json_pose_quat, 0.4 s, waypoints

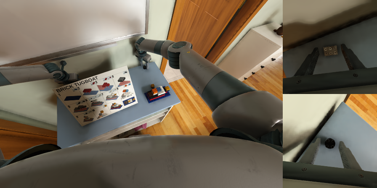R 799 -93 25, 15 -14 -98, -68 -73 0, 56. L 623 455 49, 31 3 -95, 8 -100 0, 68. Base. Head -5 61. Camera 123 -3 720, 48 -4 -87, -9 -100 0
{"right": {"position": [0.799, -0.093, 0.025], "rotation": [0.038, 0.926, -0.363, 0.095], "gripper": 0.056}, "left": {"position": [0.623, 0.455, 0.049], "rotation": [0.007, -0.987, -0.040, -0.155], "gripper": 0.068}, "base": [0.000, 0.000, 0.000], "head": [-0.086, 1.058]}

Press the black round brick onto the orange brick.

{"right": {"position": [0.799, -0.093, 0.020], "rotation": [0.037, 0.926, -0.363, 0.096]}}
